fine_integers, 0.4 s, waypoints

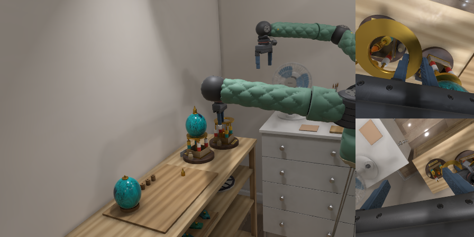R 727 -144 1328, 0 0 -100, 0 100 0, 110. L 871 104 1017, -1 1 -100, -32 95 1, 26. Base. Camera -373 1497 1644, 73 -62 -30, -67 -74 -9
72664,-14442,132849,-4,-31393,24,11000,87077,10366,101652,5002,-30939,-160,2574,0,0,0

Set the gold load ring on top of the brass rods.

72705,-14579,132807,-2,-31395,27,11000,92756,4989,99806,5063,-30996,-129,0,0,1,-2
